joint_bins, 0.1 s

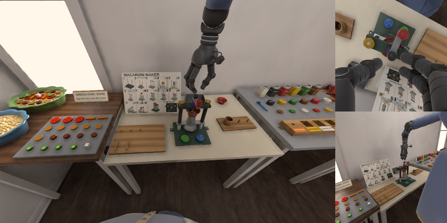R joints 143 26 -121 116 -63 41 57, 628 -71 318, -2 3 -100, -52 85 3, 33, tips 0 -29 176, 15 27 178, -15 27 178. Torso joints 544. Head 8 42. Camera 138 7 586, 74 11 -67, 14 -99 0

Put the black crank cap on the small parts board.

126 128 127 129 130 126 121 56 128 128 128 128 128 128 128 128 128 128 128 128
